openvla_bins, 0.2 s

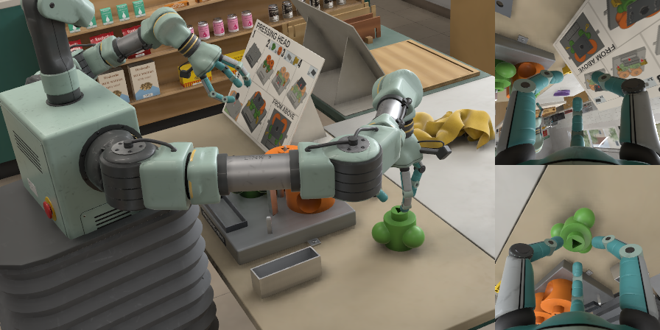R 316 67 1546, 12 87 48, -80 37 -47, 50, tips 0 -33 146, 29 17 146, -29 17 146. L -25 -199 1918, 73 61 31, -3 -43 90, 51, tips 0 33 146, 29 -17 147, -29 -17 147. Base. Camera 950, -12 -87 -48

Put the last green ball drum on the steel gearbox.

128 128 129 128 128 128 90 128 128 128 128 128 128 128 128 128 128 128 128 128 128 128 92 128 128 128 128 128 128 128 128 128 128 128 128
